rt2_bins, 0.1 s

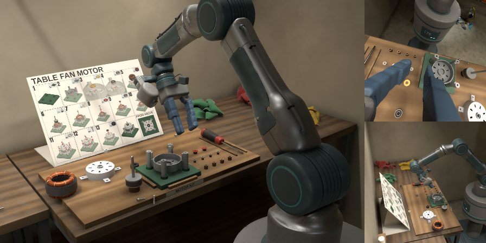R 515 -13 128, -58 4 -81, 1 100 4, 33. Base. Camera -441 611 579, 78 -51 -35, -56 -83 -2

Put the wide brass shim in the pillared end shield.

0 132 125 125 131 137 106 162 128 128 128
